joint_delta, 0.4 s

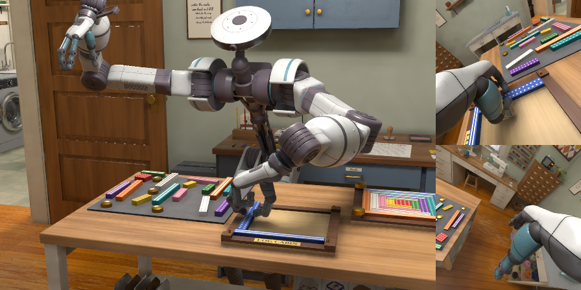R joints 130 70 -51 110 -96 103 -144, 632 -407 1258, 0 0 -100, 100 0 0, 119, tips 21 -14 152, 30 130 154, 6 130 155. L joints 107 47 -63 62 111 -82 -63, 867 354 887, -5 -9 -99, -27 96 -7, 6, tips 24 -39 134, 27 -75 136, 9 -56 78. Torso joints 332. Base. Camera 2043 883 1383, -86 -45 -23, -46 89 -1

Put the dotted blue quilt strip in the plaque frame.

Rt500500500 L496500502507497507501499t500501500i500499500m500501500 B500500500
